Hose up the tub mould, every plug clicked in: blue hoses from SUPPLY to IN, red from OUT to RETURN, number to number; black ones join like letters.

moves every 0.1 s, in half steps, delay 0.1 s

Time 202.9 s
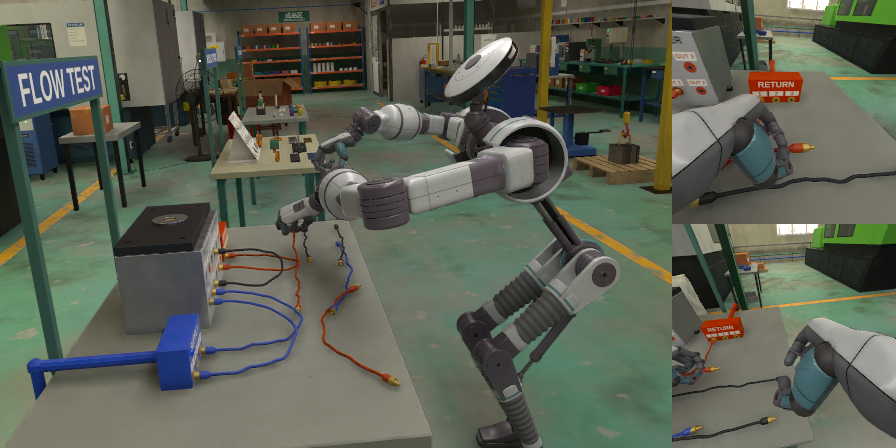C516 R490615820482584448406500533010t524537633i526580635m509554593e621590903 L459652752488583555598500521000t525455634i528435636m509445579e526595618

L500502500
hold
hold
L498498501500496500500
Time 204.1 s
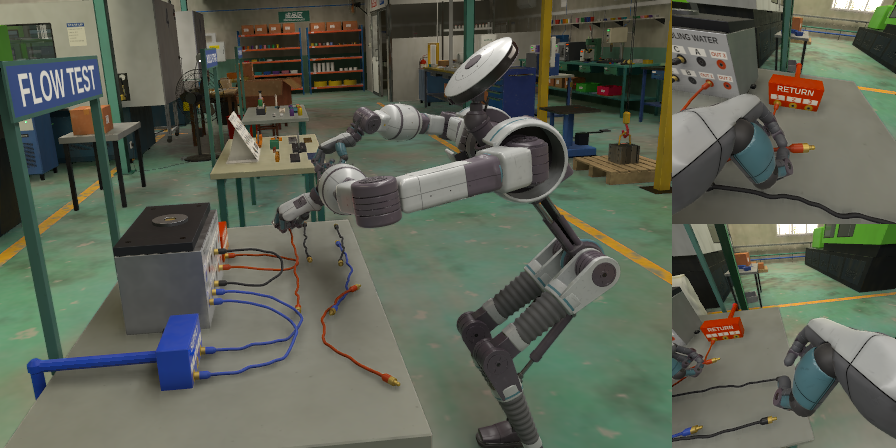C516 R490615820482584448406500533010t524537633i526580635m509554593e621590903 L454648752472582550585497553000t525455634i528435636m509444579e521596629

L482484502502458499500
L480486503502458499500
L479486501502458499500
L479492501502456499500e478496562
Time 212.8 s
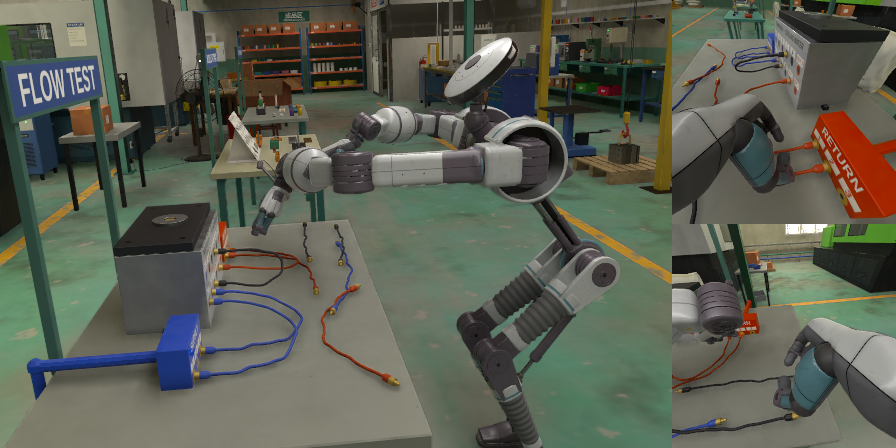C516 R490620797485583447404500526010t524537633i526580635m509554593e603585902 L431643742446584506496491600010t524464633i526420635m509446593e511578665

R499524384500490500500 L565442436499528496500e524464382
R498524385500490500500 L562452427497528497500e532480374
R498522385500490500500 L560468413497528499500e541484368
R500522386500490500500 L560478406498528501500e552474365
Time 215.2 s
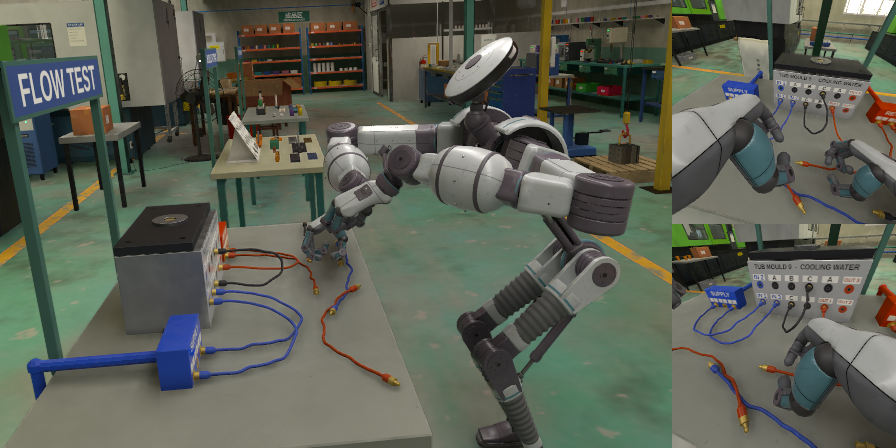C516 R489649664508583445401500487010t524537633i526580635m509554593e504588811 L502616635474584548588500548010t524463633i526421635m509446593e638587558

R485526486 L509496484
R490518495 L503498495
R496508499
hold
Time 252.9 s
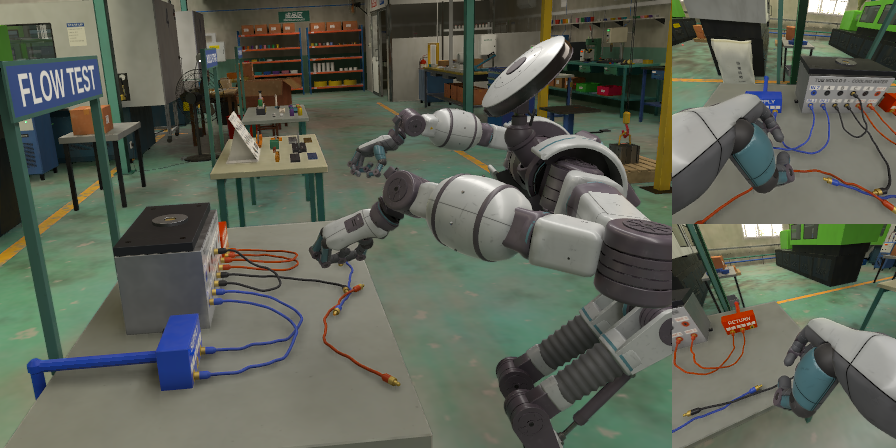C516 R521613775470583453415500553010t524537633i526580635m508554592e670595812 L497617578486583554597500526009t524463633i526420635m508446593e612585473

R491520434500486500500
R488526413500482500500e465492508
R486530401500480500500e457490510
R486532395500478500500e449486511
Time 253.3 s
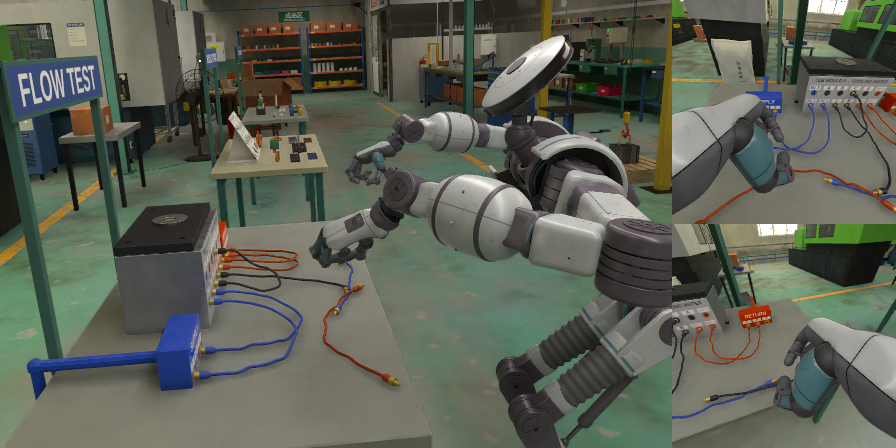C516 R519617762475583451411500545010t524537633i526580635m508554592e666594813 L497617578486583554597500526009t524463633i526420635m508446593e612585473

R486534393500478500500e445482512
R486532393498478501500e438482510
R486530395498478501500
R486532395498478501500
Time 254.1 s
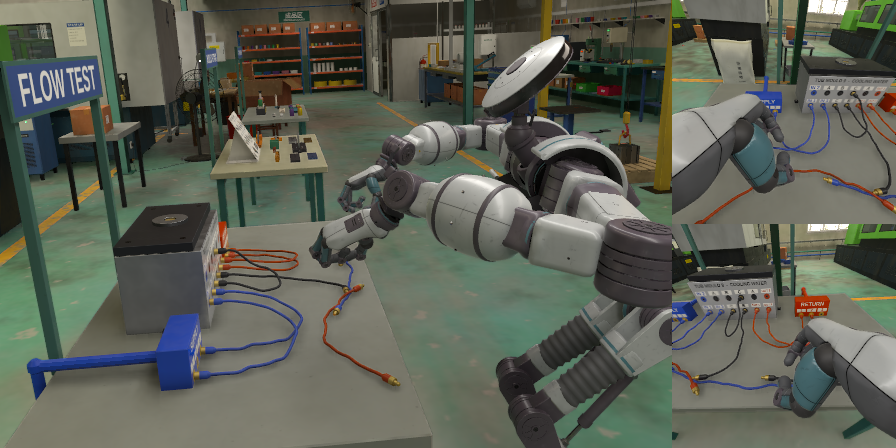C516 R514631716492583445401500514010t524537633i526580635m508554593e634586817 L497617578486583554597500526009t524463633i526420635m508446593e612585473

R486532393498478501500e396480492
R486532395500478500500e392478485
R486532395500478500500e387480478
R486534395500478500500
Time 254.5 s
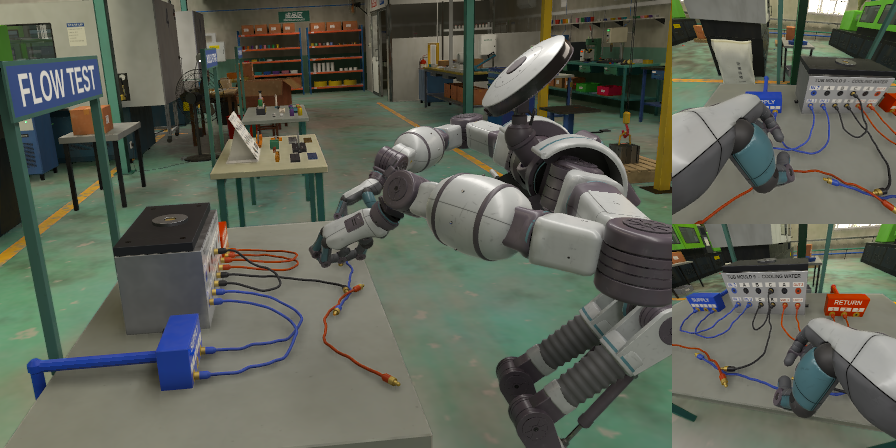C516 R511637695501583445400500498010t524537633i526580635m508554593e612582814 L497617578486583554597500526009t524463633i526420635m508446593e612585473

R486532395500478500500
R486532395500478500500
R483534398498480501500e391498458
R480538410498484501500
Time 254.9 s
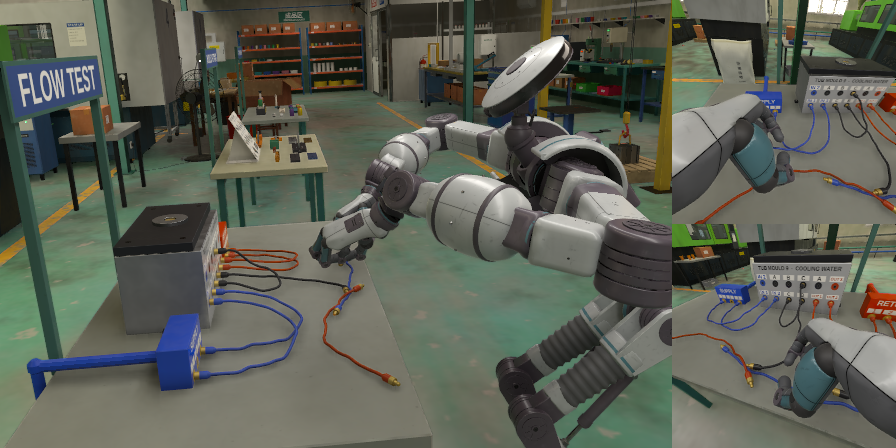C516 R509644674510583445401501483010t524537633i526580635m508554593e589582806 L497617578486583554597500526009t524463633i526420635m508446593e612585473

R480542427501488502500
R479542450500492500500
R481538468498496501500
R486526484
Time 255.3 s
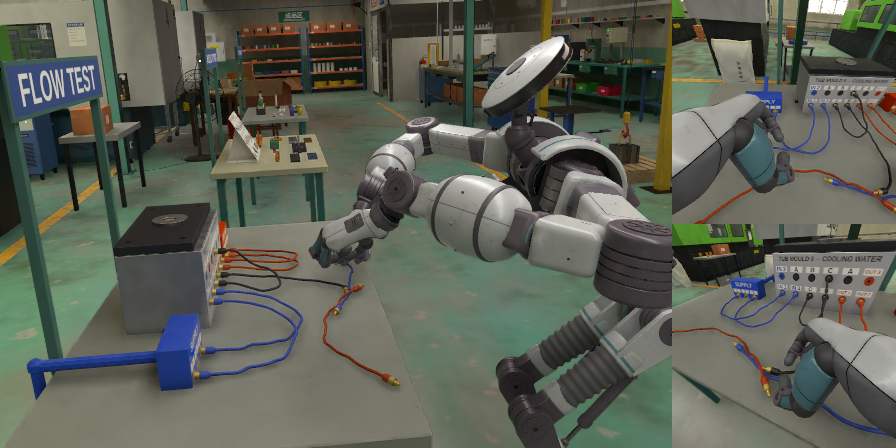C516 R505652662514583446403501476010t524537633i526580635m508554593e575584799 L497617578486583554597500526009t524463633i526420635m508446593e612585473

R491514492
R496506499501500502500
hold
hold
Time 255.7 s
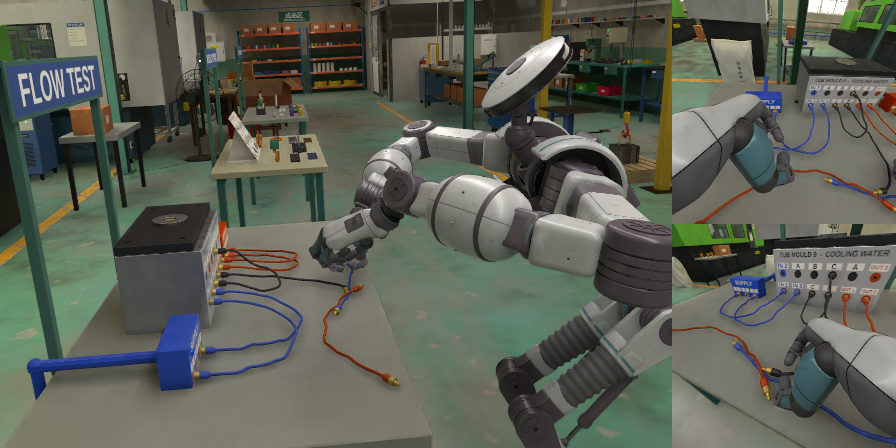C516 R504654661513583446403500476010t524537633i526580635m508554593e574586798 L497617578486583554597500526009t524463633i526420635m508446593e612585473

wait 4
R495504504500502500500
R490512508500504500500
R482522515499506498500
R476528516499508498500
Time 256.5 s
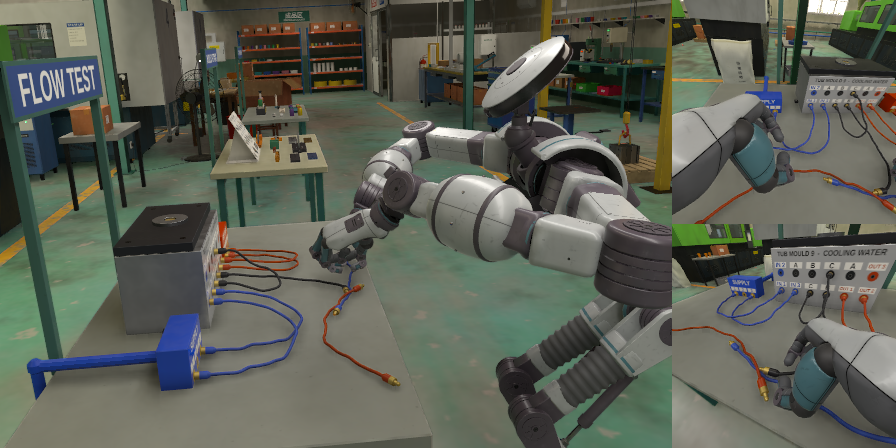C516 R502656662512583446402500478010t524537633i526580635m508554593e574587798 L497617578486583554597500526009t524463633i526420635m508446593e612585473

R476530510
R480528503500504500500e489510493
R484526497
R488522496
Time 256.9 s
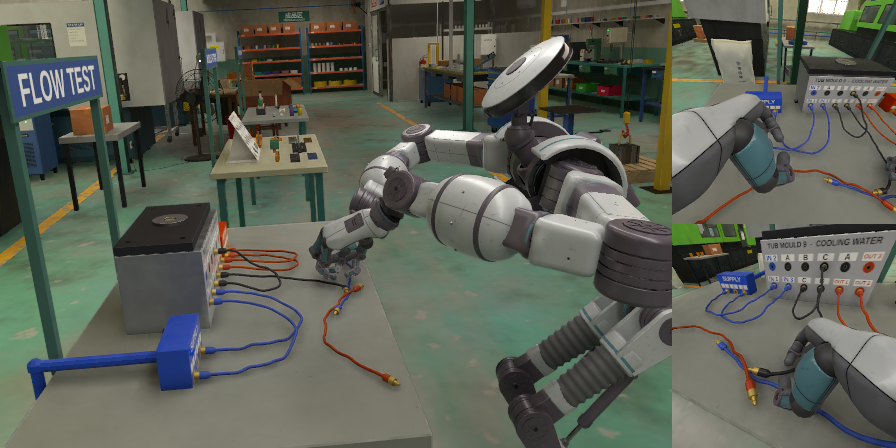C516 R497662663511583445402501482010t524537633i526580635m508554593e572590797 L497617578486583554597500526009t524463633i526420635m508446593e612585473

R497514492
R505506490
R514504485
R517504482
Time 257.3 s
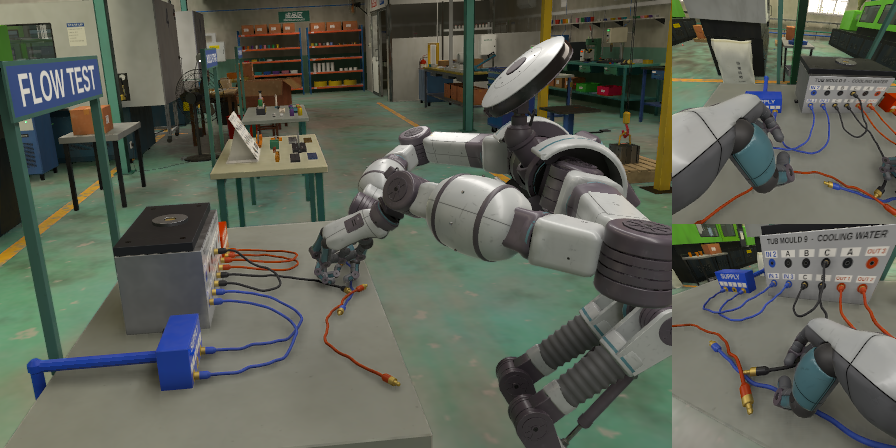C516 R498664661511583445402501482010t524537633i526580635m508554593e571592796 L497617578486583554597500526009t524463633i526420635m508446593e612585473

R516502484
R511502488
hold
hold
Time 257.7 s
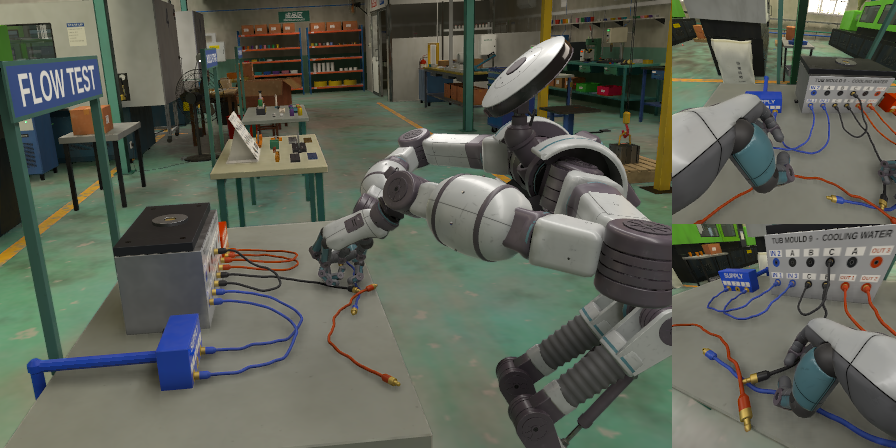C516 R500664659511583445402500482010t524537633i526579635m508554593e570593796 L497617578486583554597500526009t524463633i526420635m508446593e612585473

hold
R501502496
R503502491
R505502484i499500501
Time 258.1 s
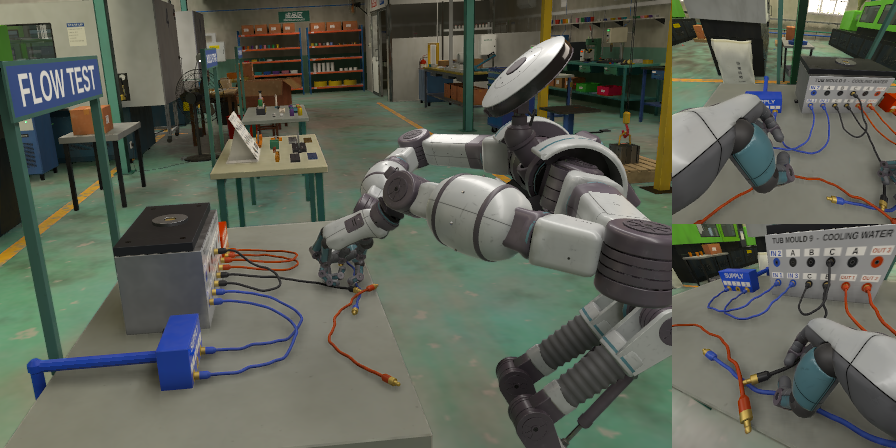C516 R500664658511583445402501482010t524537633i526579635m508554593e570593795 L497617578486583554597500526009t524463633i526420635m508446593e612585473

R504502480
R502502480
R501502485
Ri499501501
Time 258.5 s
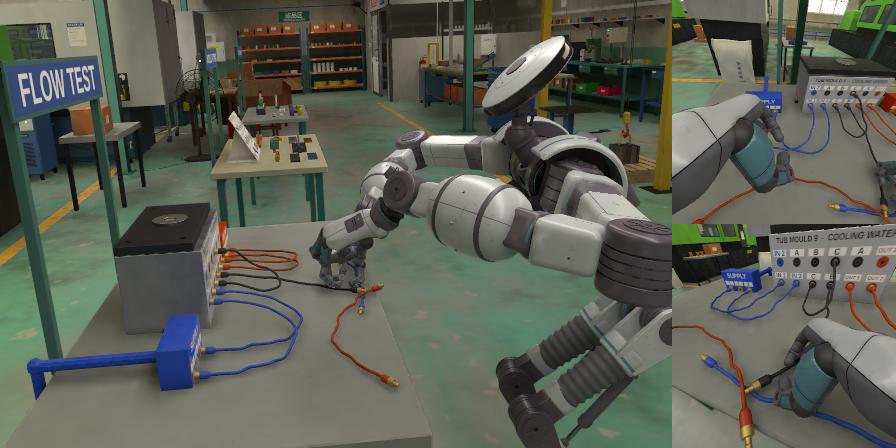C516 R501664655511583445402500482009t524537633i526579635m508554593e568595794 L497617578486583554597500526009t524463633i526420635m508446593e612585473

R503502497
hold
Ri499501501
Ri499501501
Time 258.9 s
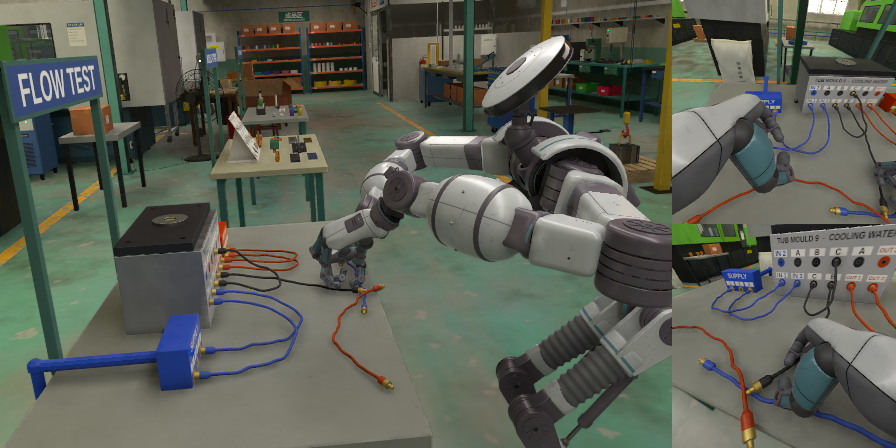C516 R501664655511583445402500482009t524537633i526579635m508554593e567595794 L497617578486583554597500526009t524463633i526420635m508446593e612585473

R499504498t500503500i500497500
Rt500505500i501495500
hold
R500504500i501495500
Rt500502500i500496500
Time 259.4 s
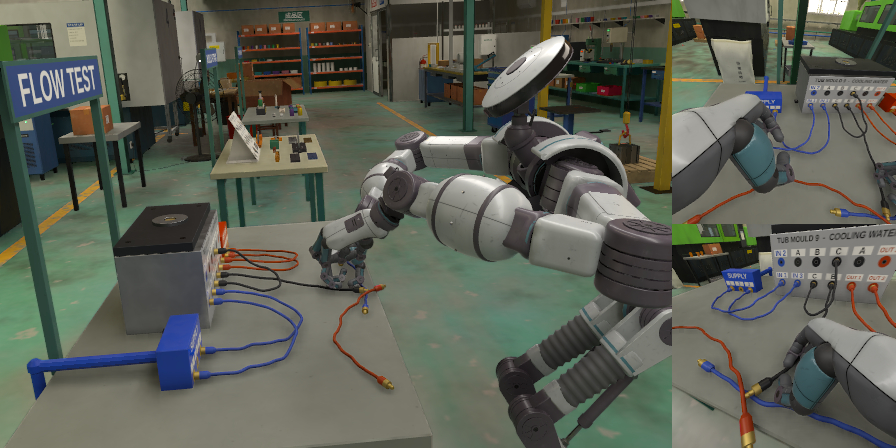C516 R501664654511583445402500482003t524541633i527575635m508554593e567595793 L497617578486583554597500526009t524463633i526420635m508446593e612585473

Rt500502500i500496500
Rt500503500i499500500
Rt500504500
Rt500504500
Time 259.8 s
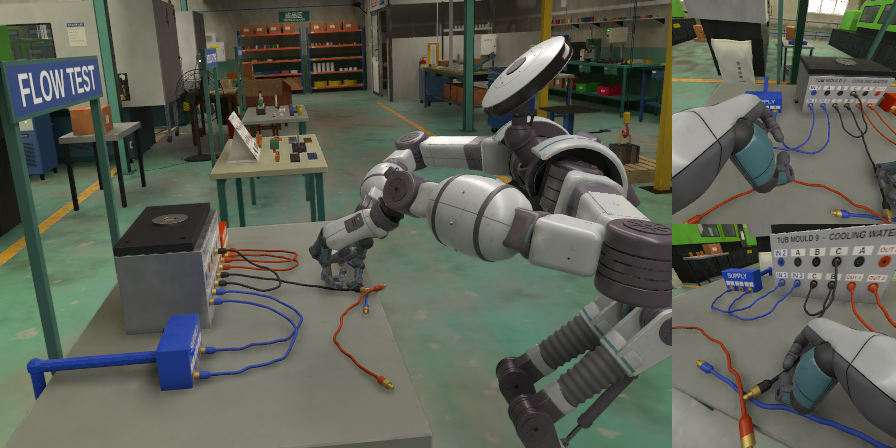C516 R501664654511583445402500482000t524543633i527573635m508554593e567595793 L497617578486583554597500526009t524463633i526420635m508446593e612585473

Rt500504500
Rt500504500i500501501
hold
Rt500504500
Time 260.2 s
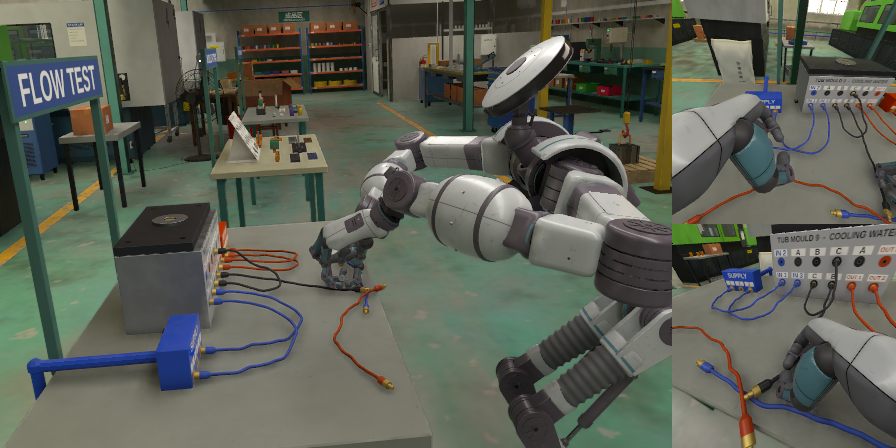C516 R501664654511583445402501482000t524548633i527573635m508554593e567595793 L497617578486583554597500526009t524463633i526420635m508446593e612585473

Rt500504500
hold
Rt500504500
R497502503t500500499i500499500
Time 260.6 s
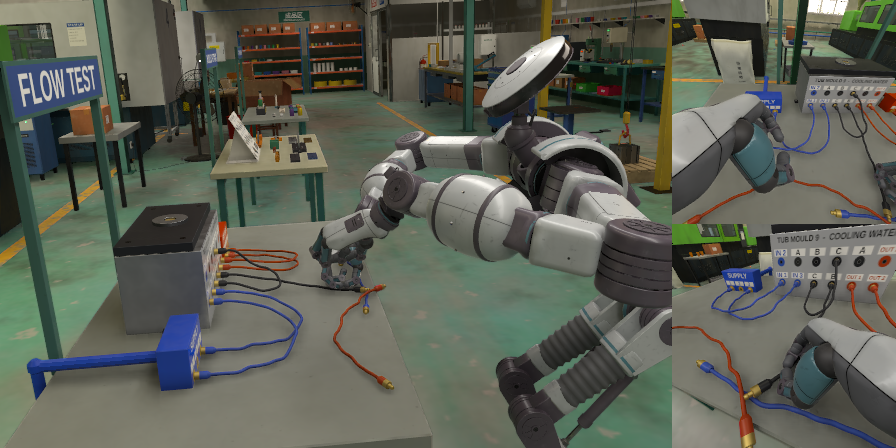C516 R501664654511583445402501482000t524553633i527573635m508554593e567595793 L497617578486583554597500526009t524463633i526420635m508446593e612585473

R492500509t501505497i501494498m501500497
R484496516t502510494i502488495m501499496e504484505
R478490522t502513492i502486493m500500496e506478506
R472482528t502513492i502487493m500500496e509474508
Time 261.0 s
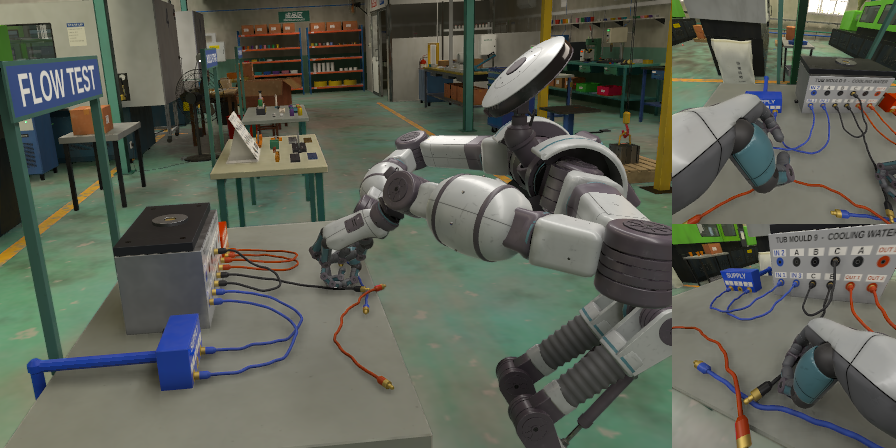C516 R499664656511583445402501482000t525555632i528571634m509554589e568593794 L497617578486583554597500526009t524463633i526420635m508446593e612585473

R472474528m500500496e509470508
R477462525m500500496e509466508
R484450516t503512492m500500496e509464508
R491436509t502508494i502491495m500500496e508460506
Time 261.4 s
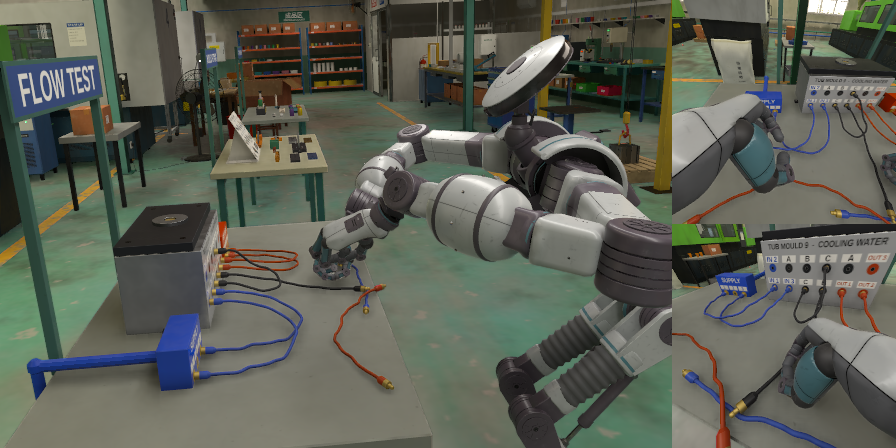C516 R494658662511583445402501482000t524555632i527571634m509554585e570586796 L497617578486583554597500526009t524463633i526420635m508446593e612585473

R497428503t501504497i501495497m500500496e508460504
R498430501t500500499i500499499m500500496e508464504
R499440498t500498500i500501500m500501497e504470501
R500458500500500500500i500501501m500501500e505476503
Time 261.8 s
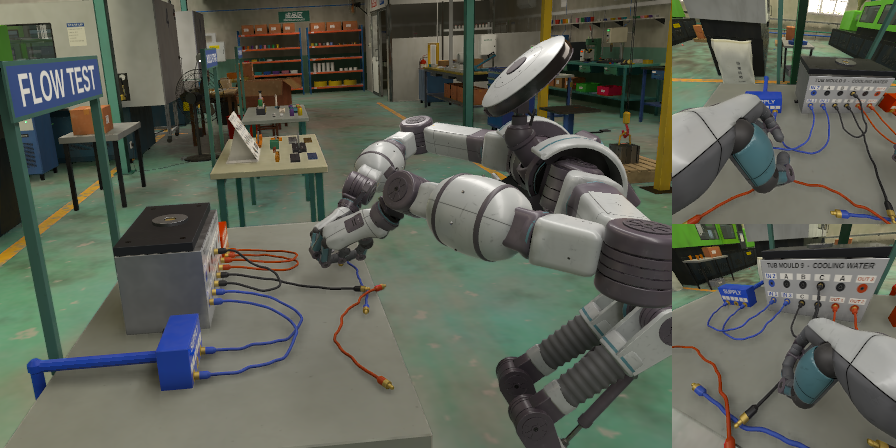C516 R493644662511583445402500482000t524554632i527571634m509554579e571579796 L497617578486583554597500526009t524463633i526420635m508446593e612584473

R500472500m500501503
R500486500t500502499i500498499m500500505
Rt501508496i501492496
Rt503514493i503487493m500500501
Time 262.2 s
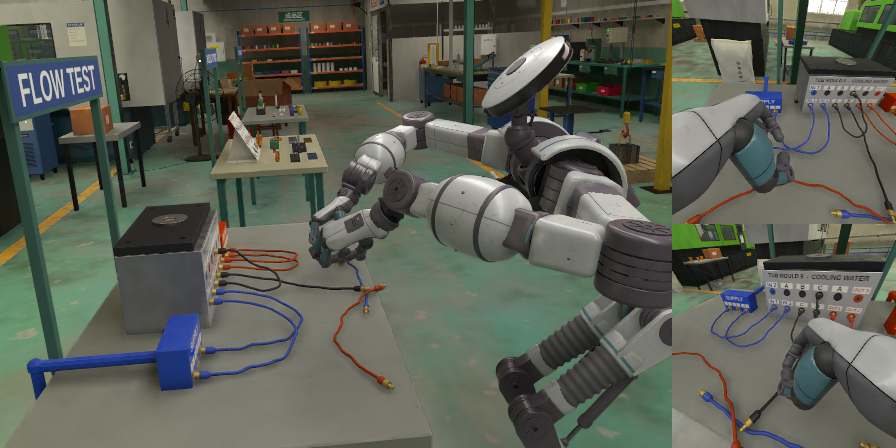C516 R493639662510583445402500482000t524553632i527571634m509555583e572577797 L497617578486583554597500526009t524463633i526420635m508446593e612585473

R500502500t502511494i502490495m500500496
Rt501505497i501495497m500500496
Rt500500499i499499499m500500496
Rt500496501i500503501m500501497
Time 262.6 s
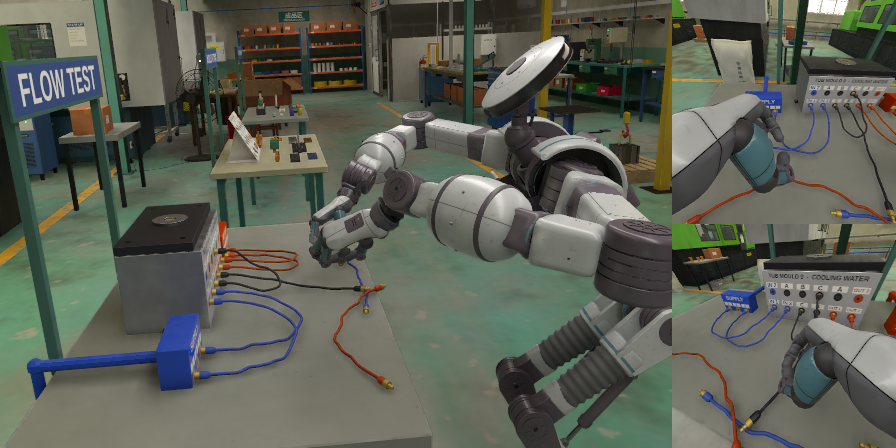C516 R493639662510583445402500482000t524555631i528570634m509555580e572577797 L497617578486583554597500526009t524463633i526420635m508446593e612585473

R502502499500498500500t500495501i500504501m500500499
R502504499500496500500t499490501i499507501m500499505
R504508499500490500500t499485501i498508501m500498510
R508512497500484500500t500486501i499507501m500497511
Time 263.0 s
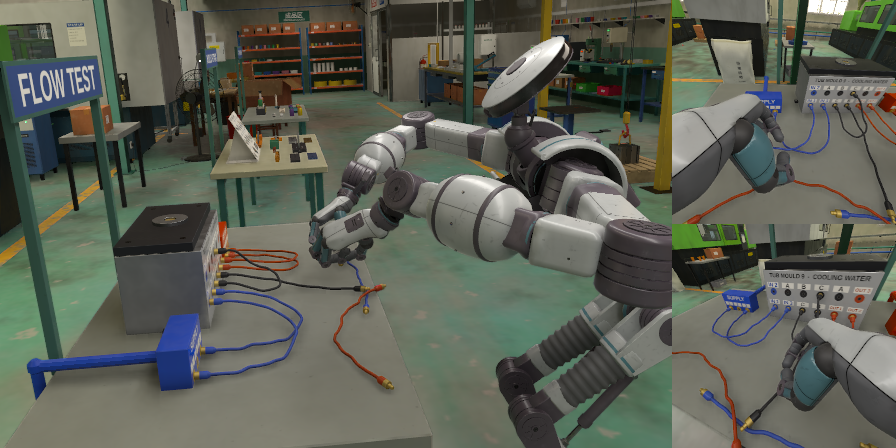C516 R494640662511583445402500480000t524547632i527575635m509554581e572577796 L497617578486583554597500526009t524463633i526420635m508446593e612585473

R511516496500480500500i499504500m500500509
R515520495500476500500m500501506
R518522496500472500500t500499500m500502503
R518522496498470501500i500499500e491504492
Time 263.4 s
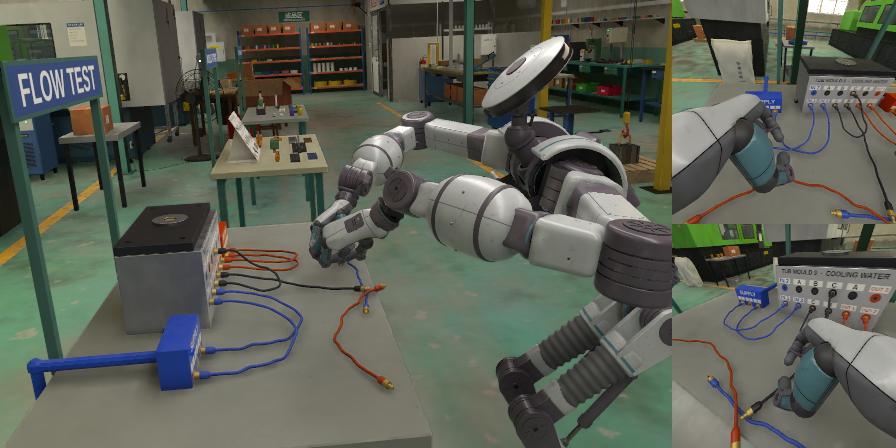C516 R497643662519583448406500466011t524536633i526581635m509554592e571578796 L497617578486583554597500526009t524463633i526420635m508446593e612585473

R515522495498470501500t500501500
R515522495500472500500
R517524494499472498500
R517522494499470498500
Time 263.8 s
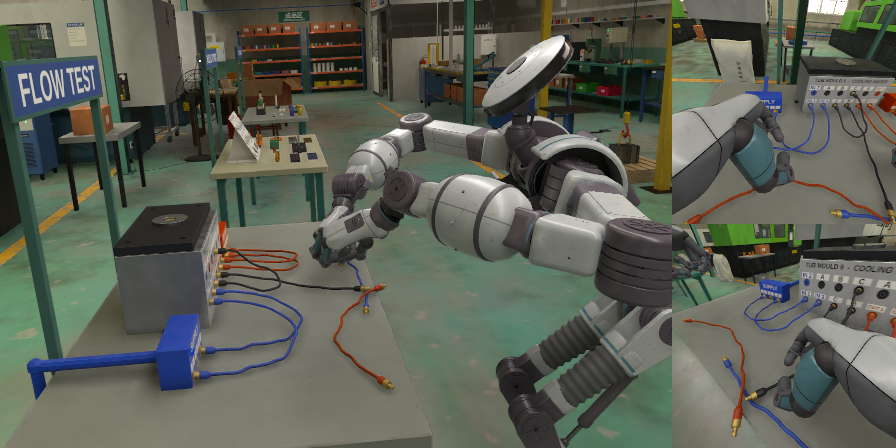C516 R500648661529583453415500448011t524536633i526580635m509554593e569581795 L497617578486583554597500526009t524463633i526420635m508446593e612585473

R515520495500472500500
R513518496500476500500
R511516496500482500500
R509512497500486500500
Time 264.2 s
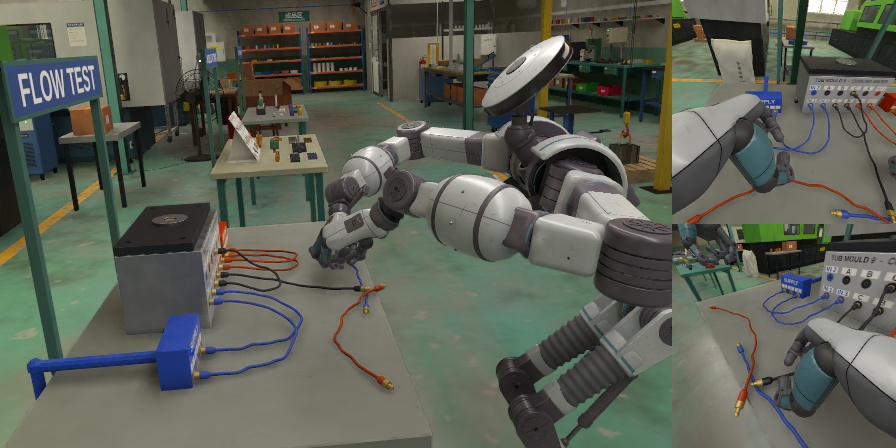C516 R503652660537583458426500433010t524537633i526580635m509554593e567587793 L497617578486583554597500526009t524463633i526420635m508446593e612585473

R506506498500492500500
hold
hold
hold
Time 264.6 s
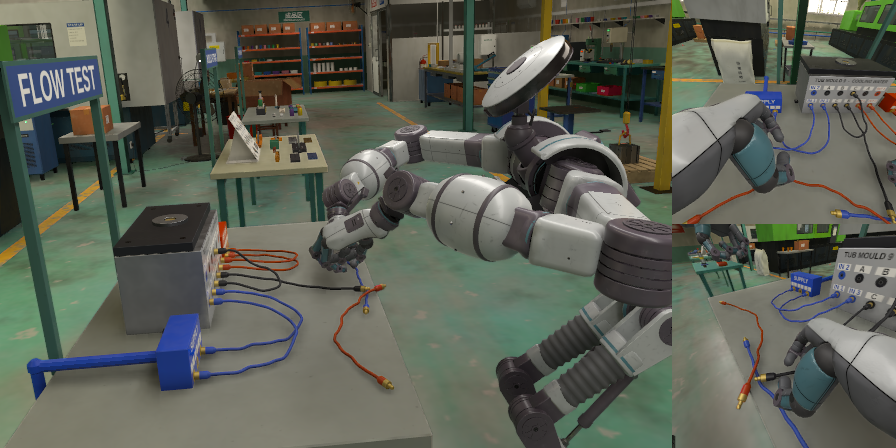C516 R505653660539583460429500430010t524537633i526580635m509554593e566589793 L497617578486583554597500526009t524463633i526420635m508446593e612585473

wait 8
R504498501500502500500t500496500i499504500
R509494501500508500500t500492501i499508500
R513494500500514500500t500492501i499508500
R516494499500516500500t500495500
R514498497500514500500e511472509
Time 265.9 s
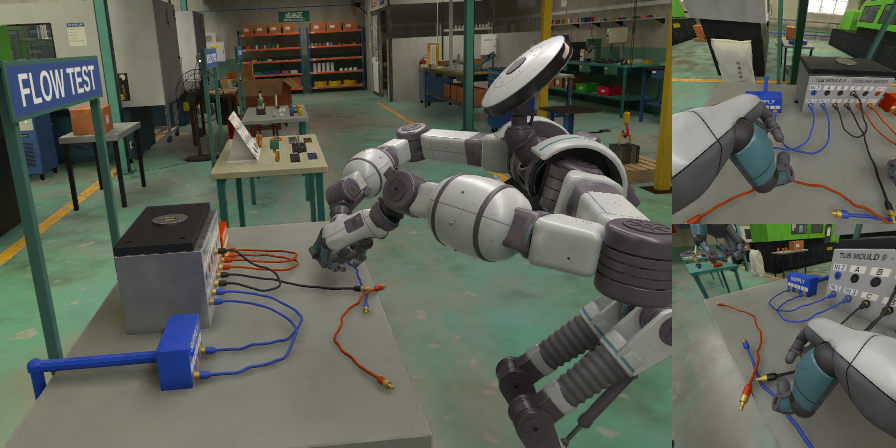C516 R506652660537583458425500434022t524529634i525588635m509554593e569586795 L497617578486583554597500526009t524463633i526420635m508446593e612585473

R509502497500512500500e505478503
R504508494500508500500
R500510494
hold
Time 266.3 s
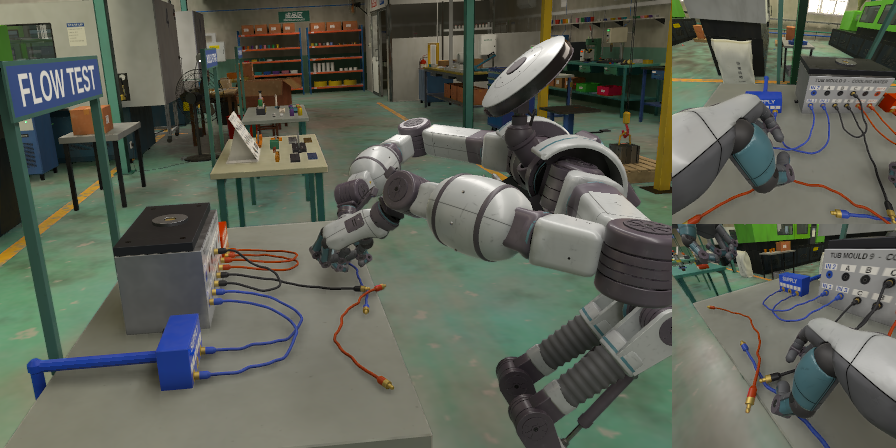C516 R508653659533583455420500440023t524528633i525588635m509554593e569583795 L497617578486583554597500526009t524463633i526420635m508446593e612585473

R497502499
hold
hold
hold
hold
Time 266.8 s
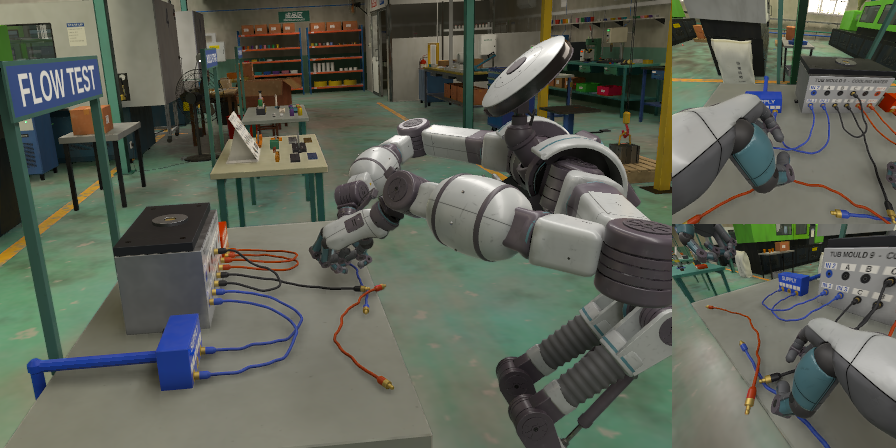C516 R508653658533583455420500440023t524528633i525588635m509554593e569584795 L497617578486583554597500526009t524463633i526420635m508446593e612585473

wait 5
R499510496
R496520495502502499500
R494534489
R491540486
R491542484500502500500
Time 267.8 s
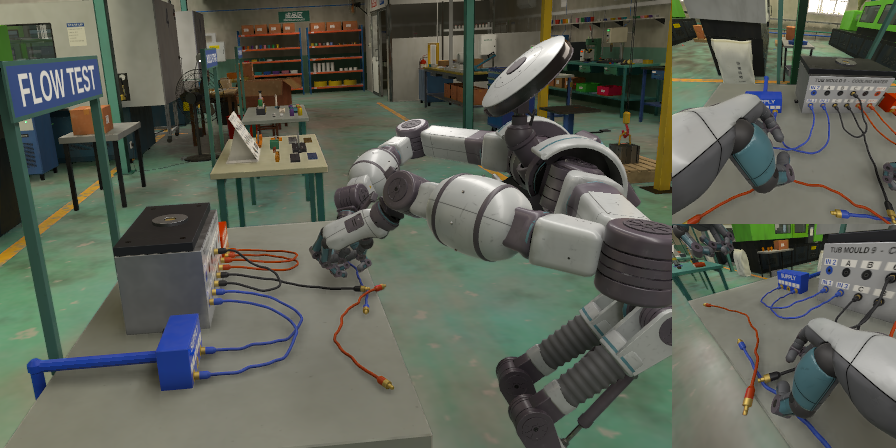C516 R507658657533583456419501441023t524528633i525588635m509554593e566586793 L497617578486583554597500526009t524463633i526420635m508446593e612585473

R489534487
R492522490
R496514493e489496491
Re494494496
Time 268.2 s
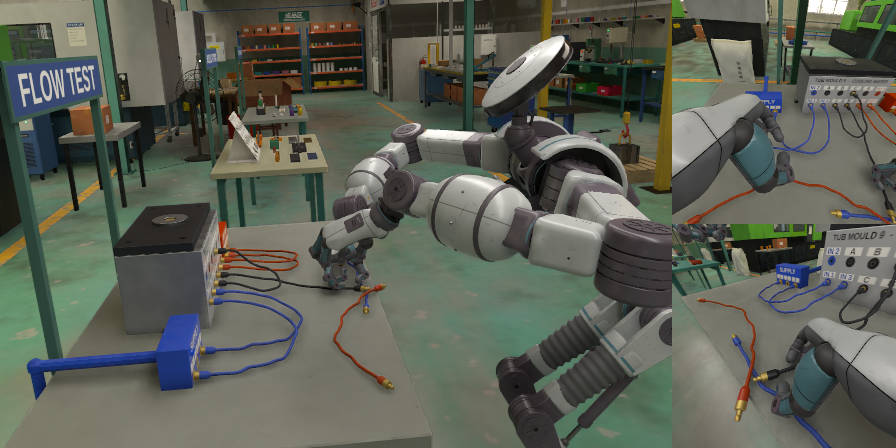C516 R505664655533583455419501441023t524528633i525588635m509554593e563588791 L497617578486583554597500526009t524463633i526420635m508446593e612585473

hold
hold
hold
Rt500503500i500496500
R500502500t500505500i500495500
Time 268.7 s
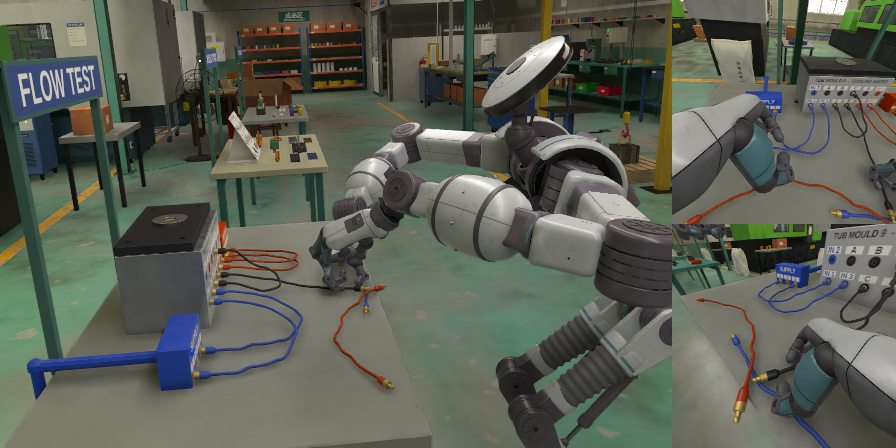C516 R505664654533583455419500441023t524528633i525588635m509554593e563587790 L497617578486583554597500526009t524463633i526420635m508446593e612585473

Ri500495500
Ri500495500
Ri500495500
Rt500502500i501495500
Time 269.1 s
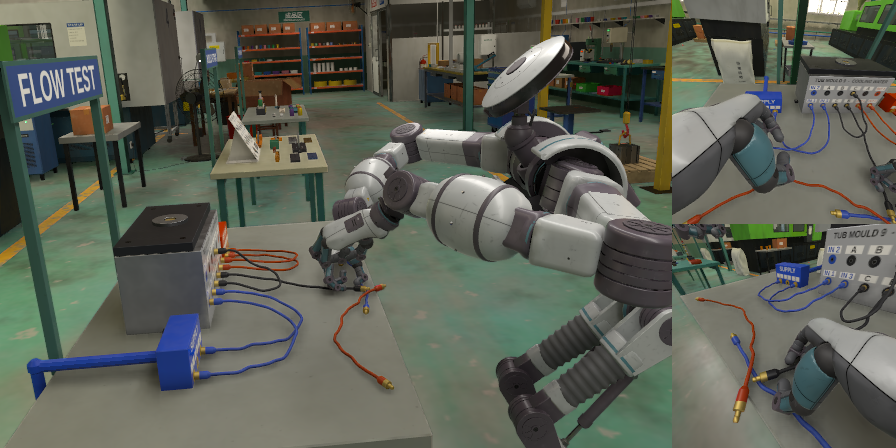C516 R505664654533583455419500441015t524533633i526582635m509554593e563587790 L497617578486583554597500526009t524463633i526420635m508446593e612585473

Rt500503500i501495500
Rt500503500i500495500
Rt500503500i500495500
Rt500504500i500495500
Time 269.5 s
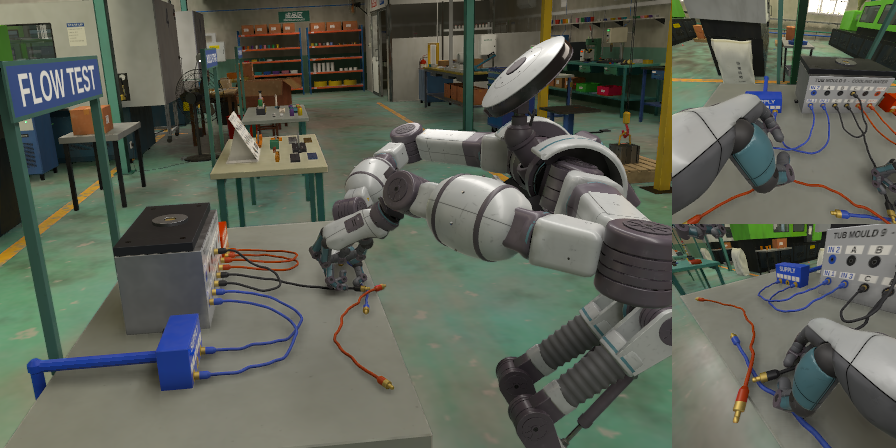C516 R505664654533583455419500441009t524536633i526576636m509554593e563587790 L497617578486583554597500526009t524463633i526420635m508446593e612585473

Ri501495500
Rt500504500i501495500
Rt500504500i501495500
Rt500505500i500495500
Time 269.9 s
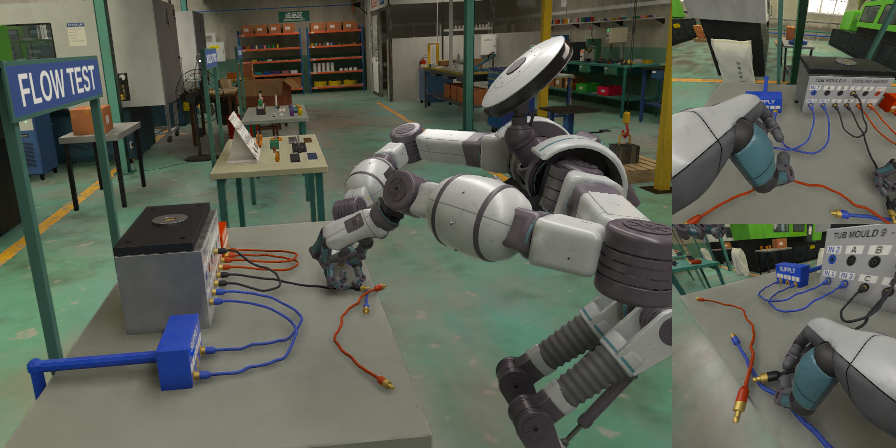C516 R505664654533583455419500441002t524540634i527570636m509554593e563587790 L497617578486583554597500526009t524463633i526420635m508446593e612585473

Rt500505500i500494499
Rt501505500i501494499
Rt500505500i500497499
Rt500501499
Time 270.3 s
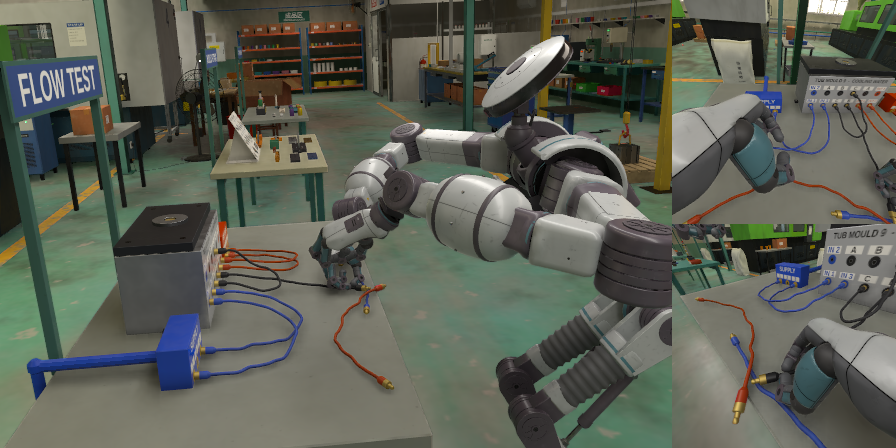C516 R505664654533583455419500441000t524544634i527567637m509554593e563587790 L497617578486583554597500526009t524463633i526420635m508446593e612585473

Rt501507496i502492495m500500498
Rt502513493i503486491m500499496
Rt502517491i504482489
R502498499i503484490m500500496
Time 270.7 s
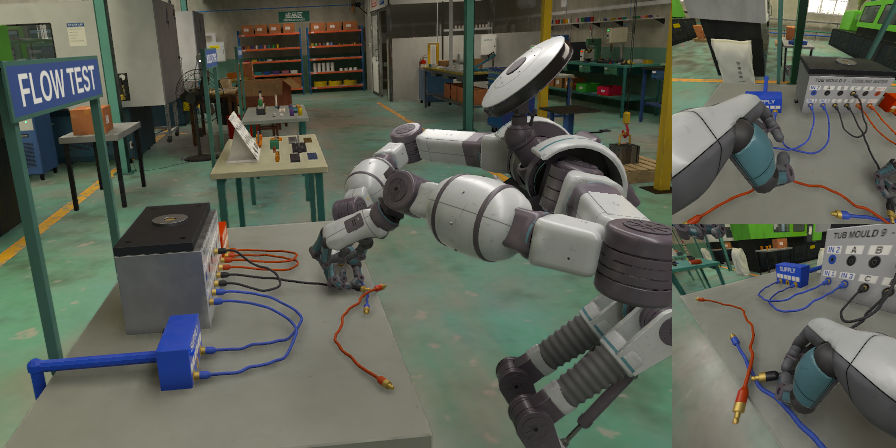C516 R505664654533583455419500441000t525545634i528566635m509554590e563587790 L497617578486583554597500526009t524463633i526420635m508446593e612585473

R502490499m500500496
R502478499m500500496
R502460499m500500496
R502442499m500500496
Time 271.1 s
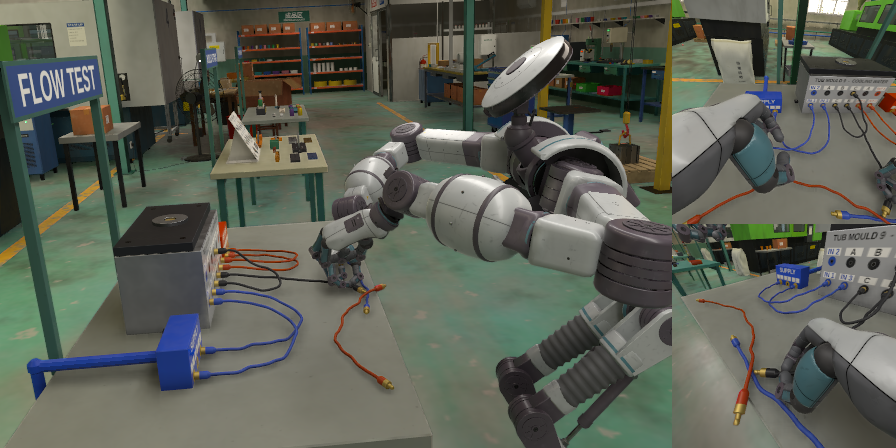C516 R505662654533583455419500441000t525546634i528565635m509554585e563586791 L497617578486583554597500526009t524463633i526420635m508446593e612585473

R500426500m500500496e511468509
R500422500m500500496e511464507
R502426499m500501497e511464507
R502438499e508470504
